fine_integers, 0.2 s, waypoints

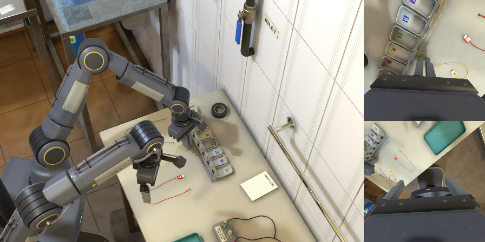R 440 70 302, 0 0 -100, 0 -100 0, 110. L 481 388 28, 13 -8 -99, -52 -85 0, 6. Camera 690 -678 1711, -12 56 -82, 98 19 -1
43981,6967,30153,31400,-3,-31,11000,48073,38821,2825,29755,-8392,2352,632

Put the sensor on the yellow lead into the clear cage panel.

44022,6914,30177,31408,-5,-17,11000,48234,39049,2225,28027,-12297,2493,816
